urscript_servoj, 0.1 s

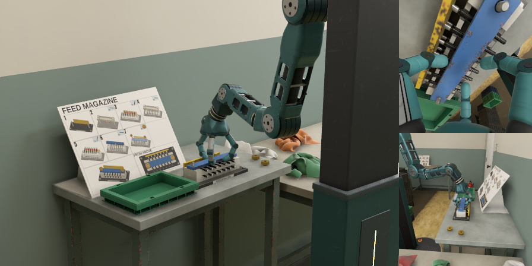R joints 8 10 94 11 -69 164, 490 -38 56, -5 2 -100, -99 -12 5, 54, tips 0 -39 141, 29 17 139, -29 17 139. Torso joints 836. Base. Camera -1051 1246 707, 76 -60 -27, -62 -78 0
servoj([0.1475, 0.1758, 1.6382, 0.2000, -1.1963, 2.8669])
rq_move(161)
set_thumb([0.000, -0.039, 0.141])
set_index([0.029, 0.017, 0.139])
set_middle([-0.029, 0.017, 0.139])
set_torso([0.836])
set_base([0.000, 0.000, 0.0000])

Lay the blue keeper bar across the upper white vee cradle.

servoj([0.1463, 0.1811, 1.6346, 0.1982, -1.2011, 2.8689])
set_thumb([0.000, -0.038, 0.141])
